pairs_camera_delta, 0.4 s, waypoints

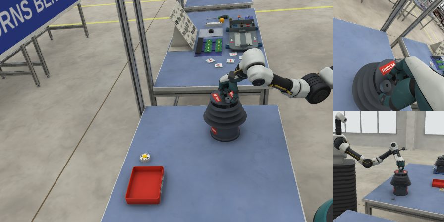R 261 -55 1282, 11 83 55, -66 -35 67, 23, tips 15 21 124, 15 73 125, 7 44 74, -10 40 66, -22 40 58. Base. Camera 923, -12 -82 -56

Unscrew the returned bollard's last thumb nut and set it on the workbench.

position x=+0 y=+0 z=-1 rotation rx=+4.4 ry=+26.4 rz=+17.1 grip=+1 thumb thumb_x=+0 thumb_y=+0 thumb_z=+0 index index_x=+0 index_y=-1 index_z=+0 middle middle_x=+0 middle_y=+0 middle_z=+1 ring ring_x=+0 ring_y=+0 ring_z=+0 little little_x=+1 little_y=+0 little_z=+1 | base forward=+0 left=+0 turn_left=+0.0
